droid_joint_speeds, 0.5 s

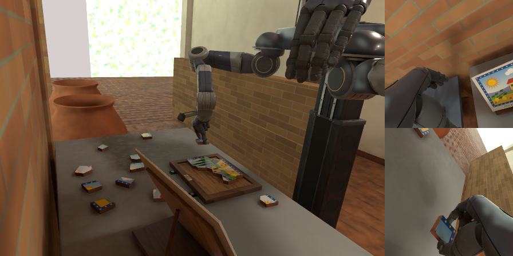R joints 41 87 -120 111 77 -104 154, 311 -269 62, -31 -2 -95, 7 -100 0, 20, tips 15 23 124, 16 71 125, 6 44 65, -10 41 58, -21 41 53. L joints 81 103 -43 98 81 -109 44, 402 410 443, 0 0 -100, -87 -50 0, 96, tips 15 12 123, 21 -106 124, 4 -106 125, -13 -107 122, -28 -104 102. Torso joints 582. Base. Camera 696 745 475, -30 -90 -32, -95 30 6

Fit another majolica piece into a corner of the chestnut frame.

[-0.51, 0.15, -0.10, 0.10, -0.57, 0.23, -0.81, 0.95, 0.000, 0.000, 0.000, 0.000, 0.000, 0.000, 0.000, 0.002, -0.003, -0.001, 0.002, -0.003, 0.000, 0.001, -0.003, 0.00, 0.00, 0.00, 0.00, 0.00, 0.00, 0.00, 0.00, 0.000, 0.000, 0.000, 0.000, 0.000, 0.000, 0.000, 0.000, 0.000, 0.000, 0.000, 0.000, 0.000, 0.000, 0.000, 0.001, 0.000, 0.000, 0.000]
